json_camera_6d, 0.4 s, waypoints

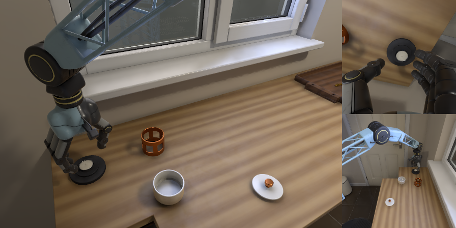R -241 104 596, -7 76 65, -75 39 -53, 71, tips 0 -48 176, 30 47 178, 0 47 178, -30 46 178. Base. Camera 522, 1 -80 -60
{"arm": {"position": [-0.241, 0.104, 0.596], "rotation": [0.658, 0.519, -0.545, -0.750, 0.390, -0.534], "gripper": 0.071, "thumb": [0.000, -0.048, 0.176], "index": [0.030, 0.047, 0.178], "middle": [0.000, 0.047, 0.178], "ring": [-0.030, 0.046, 0.178]}, "base": [0.000, 0.000, 0.000]}

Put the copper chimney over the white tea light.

{"arm": {"position": [-0.169, 0.056, 0.607], "rotation": [0.662, 0.529, -0.531, -0.746, 0.396, -0.535], "gripper": 0.106, "thumb": [0.000, -0.066, 0.176], "index": [0.030, 0.064, 0.178], "middle": [0.000, 0.064, 0.178], "ring": [-0.030, 0.064, 0.178]}, "base": [0.000, 0.000, 0.000]}
